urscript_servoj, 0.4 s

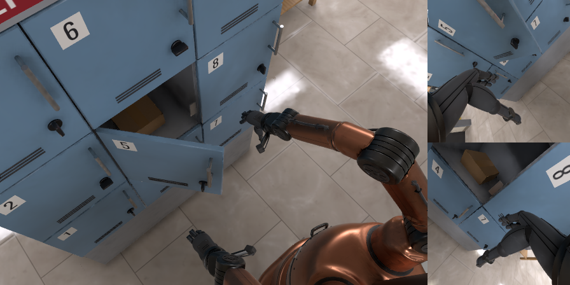R joints -44 47 -42 101 6 8 9, 571 -62 973, 0 0 -100, 100 0 0, 81, tips 13 -10 103, 18 89 104, 3 90 105, -11 90 102. L joints 23 3 1 139 21 -4 -51, 379 292 981, 0 0 -100, -100 0 0, 81, tips 13 10 103, 18 -89 104, 3 -89 105, -11 -90 102. Torso joints 115. Camera 237 374 2059, 32 -26 -91, -64 -77 -1
servoj([-0.7723, 0.8280, -0.7286, 1.7617, 0.1106, 0.1473, 0.1543]) # right
rq_move(0) # right
set_thumb([0.013, -0.010, 0.103]) # right
set_index([0.018, 0.089, 0.104]) # right
set_middle([0.003, 0.090, 0.105]) # right
set_ring([-0.011, 0.090, 0.102]) # right
servoj([0.4023, 0.0546, 0.0103, 2.4289, 0.3655, -0.0687, -0.8829]) # left
rq_move(0) # left
set_thumb([0.013, 0.010, 0.103]) # left
set_index([0.018, -0.089, 0.104]) # left
set_middle([0.003, -0.089, 0.105]) # left
set_ring([-0.011, -0.090, 0.102]) # left
set_torso([0.115])

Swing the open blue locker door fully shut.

servoj([-0.7785, 0.8211, -0.7330, 1.7617, 0.1056, 0.1554, 0.1579]) # right
servoj([0.3476, 0.0422, -0.0377, 2.4262, 0.5027, -0.0553, -1.0148]) # left
set_torso([0.102])
